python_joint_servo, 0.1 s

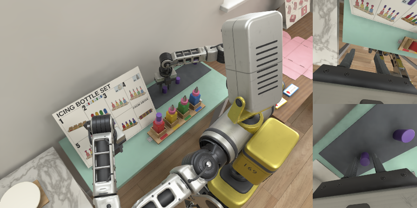R joints 83 26 -91 79 -96 85 -102, 511 -114 34, 0 0 -100, -41 -91 0, 41. L joints 113 87 -94 122 101 -105 34, 320 370 193, 1 0 -100, -5 -100 0, 57. Torso joints 414. Base. Camera -37 497 947, 43 -43 -79, -70 -71 0
right.servo_j([1.446, 0.445, -1.595, 1.376, -1.671, 1.475, -1.787])
right.gripper.move(0.041)
left.servo_j([1.971, 1.512, -1.635, 2.123, 1.763, -1.838, 0.588])
left.gripper.move(0.057)
torso.move(0.414)
base.move(0.000, 0.000, 0.000)

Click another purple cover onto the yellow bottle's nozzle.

right.servo_j([1.441, 0.442, -1.597, 1.372, -1.674, 1.470, -1.787])
